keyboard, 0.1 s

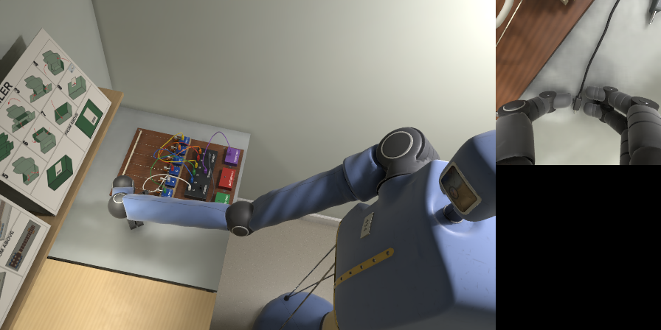R -301 1555 723, 0 100 0, 48 0 -88, 18, tips 0 -21 158, 15 20 160, -15 19 160. Base. Camera 1557, 10 83 55, 99 -12 0

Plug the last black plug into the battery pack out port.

> x9
